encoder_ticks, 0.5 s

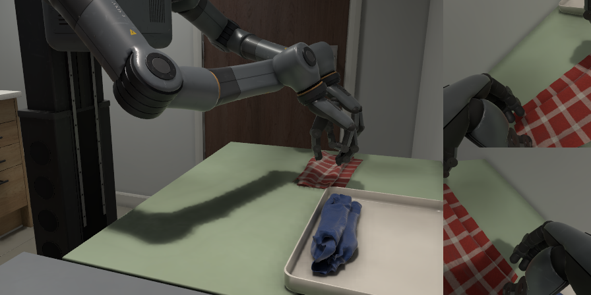R joints 40 15 -64 90 15 -77 63, 532 88 71, -11 -1 -99, 97 20 -11, 28, tips 17 24 123, 26 69 125, 6 69 125, -13 40 67. L joints 10 64 -34 111 40 -54 37, 531 304 70, -12 0 -99, -98 14 11, 29, tips 17 -24 124, 26 -69 125, 6 -69 125, -13 -40 67. Torso joints 725. Base. Camera 636 -839 333, -35 90 -26, 93 36 0
2499,2213,1325,3072,2216,1177,2761,28,17,24,123,26,69,125,6,69,125,-13,40,67,2166,2774,1658,3313,2507,1439,2465,29,17,-24,124,26,-69,125,6,-69,125,-13,-40,67,725,0,0,2048

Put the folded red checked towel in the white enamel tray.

2475,2226,1277,3108,2115,1195,2822,29,17,24,123,26,70,125,6,69,125,-13,40,66,2061,2775,1687,3374,2368,1508,2533,28,17,-24,124,26,-69,125,6,-70,125,-13,-40,66,725,0,0,2048
